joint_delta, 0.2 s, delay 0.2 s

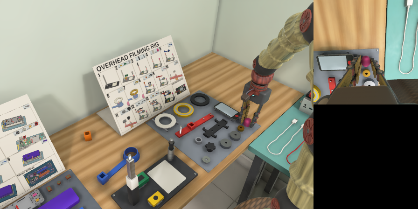R joints 49 8 35 94 0 41 41, 378 -399 25, 1 0 -100, -100 0 -1, 31. Torso joints 63. Base. Camera 32 440 795, 57 -52 -64, -67 -74 0

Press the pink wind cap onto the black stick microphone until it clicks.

R500500500500500500500489 B500500500
